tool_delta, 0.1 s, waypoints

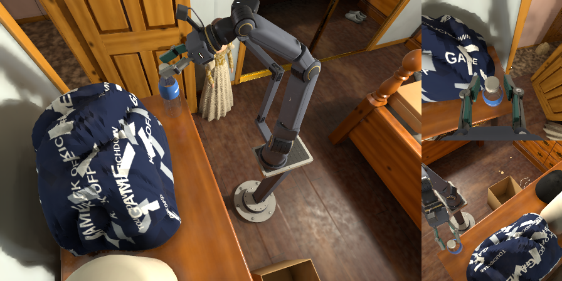R -117 415 470, -86 50 -10, -11 1 99, 48. Camera 1920, 1 87 49, 100 -1 0

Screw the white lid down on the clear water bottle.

R501500500499500500486
